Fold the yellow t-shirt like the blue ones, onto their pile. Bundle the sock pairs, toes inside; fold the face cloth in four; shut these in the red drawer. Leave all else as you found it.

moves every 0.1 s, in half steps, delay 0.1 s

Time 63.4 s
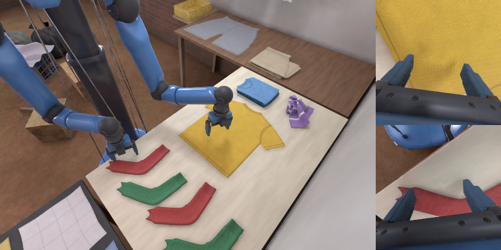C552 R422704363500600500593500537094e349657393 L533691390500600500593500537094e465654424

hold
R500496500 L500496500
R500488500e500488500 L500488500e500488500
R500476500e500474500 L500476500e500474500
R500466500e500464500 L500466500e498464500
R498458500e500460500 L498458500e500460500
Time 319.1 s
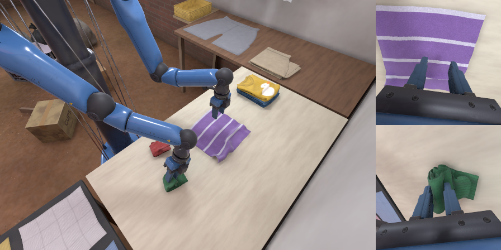C552 R478699332468592475573540556024e423620364 L536685411500600500573500568042e464642442

R516492512510500486500
R518490513512500486500
R518486513512500486500
R518480513510500486504
R512474510510500486500
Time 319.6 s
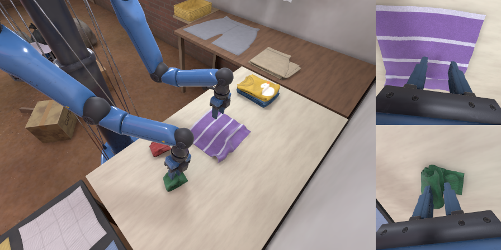C552 R482696336481597485577524559024e417624364 L536685411500600500573500568042e464642442

R505470505512500486510
R497466496510500486500
R487468492508500489506
R480476487509500491500
R477484483509500491504
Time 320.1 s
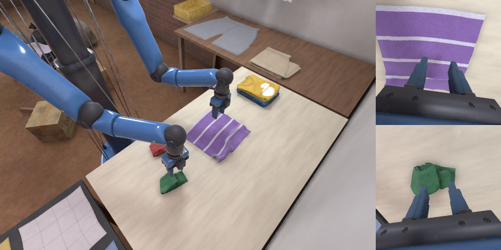C552 R482687336495600495579507561040e408631363 L536685411500600500573501568042e464642442

R477492483505500493500
R482498487503500495500
R491500493
hold
hold
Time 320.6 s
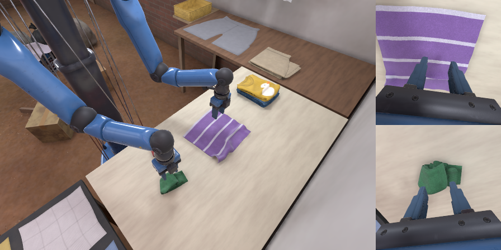C552 R478686332500600499579500561044e404633362 L536685411500600500573500568042e464642442

R493500495 L495500493500500500503
R484498490 L487498480500502500505
R473496484500498500500 L476498461
R462496476 L465498447500504500508
R453496471500498500500 L455498434500506500500
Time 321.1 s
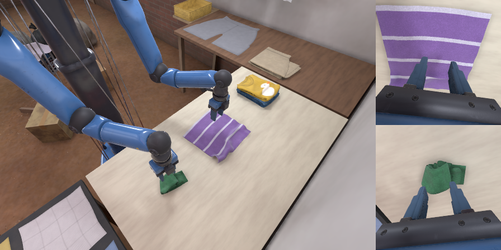C552 R474685330500600499579500562044e400635362 L532685404500600500574500567050e462642440

R448494467500498500500 L450500425500508500504
R446496468500496502500 L446500423500508500500
R449496469 L446500423498508500503
R451496471500498500500 L446500425498508500500
R451496471500498500500 L446498427500506500503
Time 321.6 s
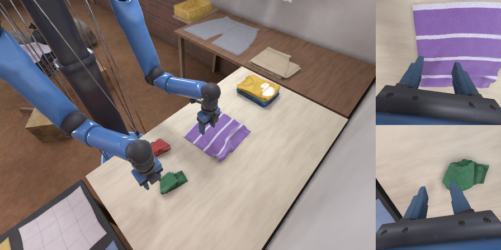C552 R459684321500600500577500563044e390639361 L517685384500600500579500562057e458642435

R451498473 L444498428500506500500
R452500475500496502500 L444500426500508500500
R452498477 L444502428500508498500
R454498479498498500500 L445502430501506496505
R454500479498498500500 L443506430501506496500
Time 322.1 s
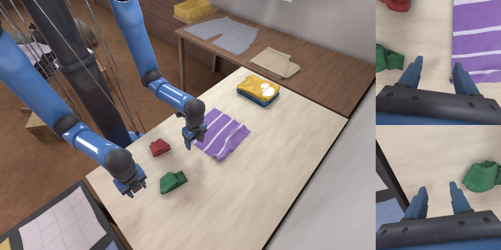C552 R447684314500600500576500565044e384641361 L503685365501600501582499557060e456641428

R455500481500498500500 L443510430501508496500
R457500482500498500500 L443514432503508495500
R457500482500496502500 L441516430503508495504
R457500482 L441516430501506496500
R459500484500498500500 L443518434501506496500
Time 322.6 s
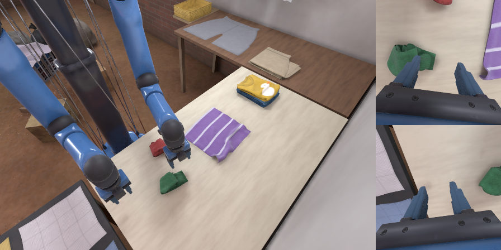C552 R435684309500600500574500567044e378643363 L487689345506600504586493551069e453637417

R464498487 L448518441501506496500
R468498491500498500500 L454514448501506496503
R479500495 L468510464
R488500498 L481506481500502500500
L491502491500502500500
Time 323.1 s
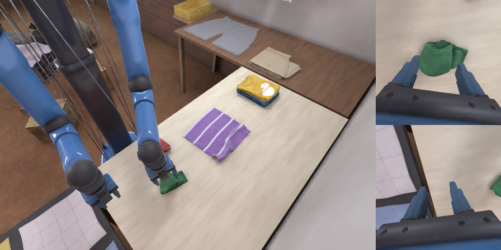C552 R425684306500600500573500569044e374644364 L473693330511599506588488546072e449631405

hold
hold
hold
L500504500
L498508498500498500500
